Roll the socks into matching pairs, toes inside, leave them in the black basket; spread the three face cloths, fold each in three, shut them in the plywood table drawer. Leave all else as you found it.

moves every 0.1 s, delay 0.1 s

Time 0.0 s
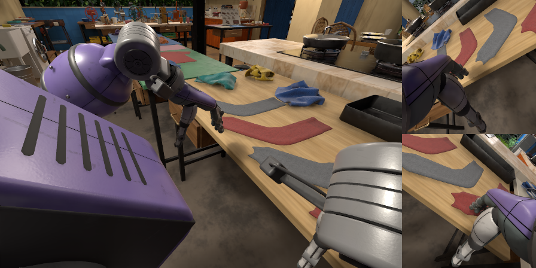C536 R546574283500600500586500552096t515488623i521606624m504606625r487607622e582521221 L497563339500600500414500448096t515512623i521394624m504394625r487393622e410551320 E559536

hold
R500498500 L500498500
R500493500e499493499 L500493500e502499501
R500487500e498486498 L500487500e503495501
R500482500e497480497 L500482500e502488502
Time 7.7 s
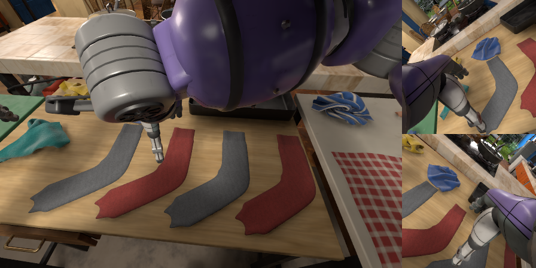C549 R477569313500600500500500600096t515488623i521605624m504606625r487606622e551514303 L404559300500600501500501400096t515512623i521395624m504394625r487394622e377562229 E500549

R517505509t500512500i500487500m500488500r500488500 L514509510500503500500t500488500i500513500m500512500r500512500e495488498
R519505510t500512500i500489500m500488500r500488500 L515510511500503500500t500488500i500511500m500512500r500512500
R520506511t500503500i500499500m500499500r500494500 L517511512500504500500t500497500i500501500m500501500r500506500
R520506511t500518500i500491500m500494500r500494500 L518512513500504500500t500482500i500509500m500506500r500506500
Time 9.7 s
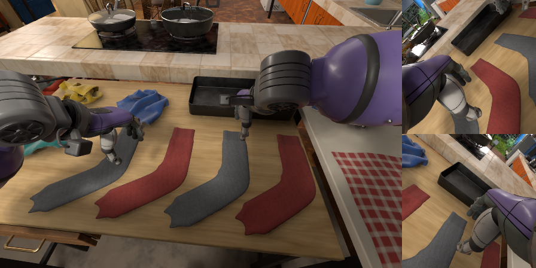C549 R525585335500600500503500600060t515510624i521584625m504584625r488585622e596526286 L456584315499600500459500409060t515490624i521415626m504416625r488415622e387567257 E500549

R521509507500501500500 L537510495500508500500e521512519
R521509506500501500500 L537510495500509500500e521510519
R521509506500502500500 L536510495500509500500
R521509506e509501490 L536510495500509500500
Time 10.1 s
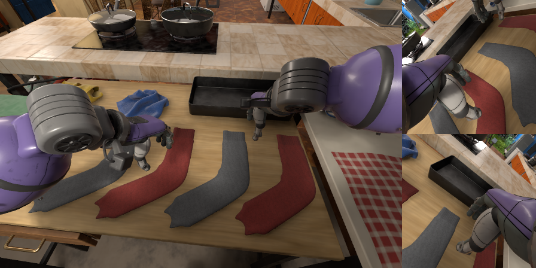C549 R535590338500600500505500600060t515510624i521584625m504584625r488585622e602528280 L472589313500600500447500415060t515490624i521415626m504416625r488415622e397573266 E500549

R520509506501501500500 L536509495500508500500
R521509506 L536510494500508499500
R520510505500501500500 L534510494500508499500
R519510505500502500500 L533510493500509500500
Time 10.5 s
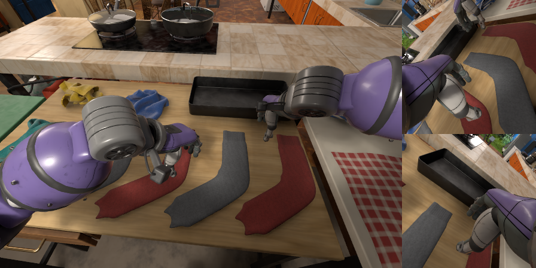C549 R544594340500600500507500600060t515510624i521584625m504584625r488585622e606529276 L488594310500600500437500423060t515490624i521415626m504416625r488415622e408579272 E500549

R519510505 L533511493500509500500
R518510504 L531511493500507500500
R518511504 L529511492500507500500
R517511504 L529511490500507499500
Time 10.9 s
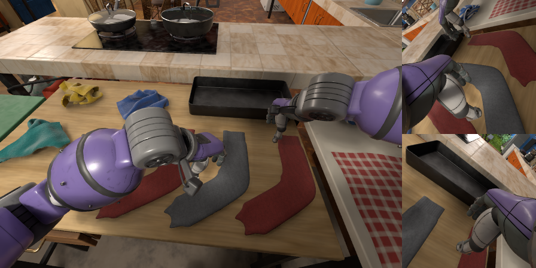C549 R552598342500600500509500600060t515510624i521584625m504584625r488585622e608531272 L502598307499600500427499431060t515490624i521415626m504416625r488415622e419583276 E500549

R516510504 L528511489500506499500
R516511504 L527511488500505500500
R515511504 L525510487500505500500
R515510504 L524510486500506499500
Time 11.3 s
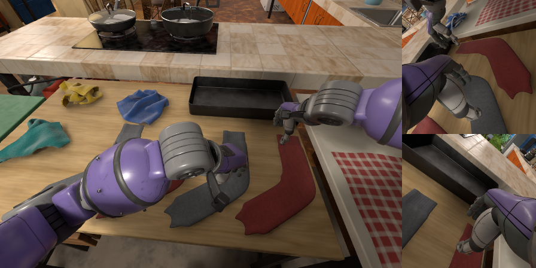C549 R560603344500600500508500600060t515510624i521584625m504584625r488585622e610533269 L515603303500600500421499438060t515490624i521415626m504416625r488415622e428586277 E500549

R514509503 L522510486500505499500
R513510502 L521510486500505500500
R512510503 L521509486500505500500
R511509503 L519508486500504500500
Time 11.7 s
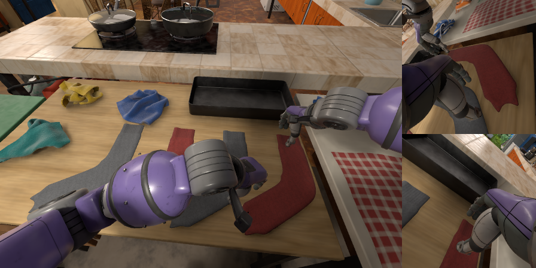C549 R566607346500600500508500600060t515510624i521584625m504584625r488585622e612534267 L525608297500600500417500445060t515490624i521415626m504416625r488415622e436589276 E500549

R511508502 L517508487500504500500
R510507501 L516508488500504500500e510502500
R509507502e500499500 L515507489500504499500
R507507502 L513506490500503500500
